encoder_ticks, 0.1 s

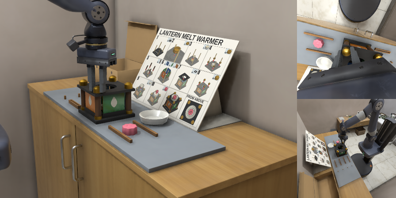R joints 12 21 98 0 61 137, 431 -82 124, 0 0 -100, -51 86 0, 26. Torso joints 530. Base. Camera -37 -1075 414, 53 80 -29, 84 -55 1
2190,2284,3165,2047,2744,3607,26,530,0,0,2048

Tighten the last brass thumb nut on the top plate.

2190,2284,3163,2048,2747,3831,14,530,0,0,2048
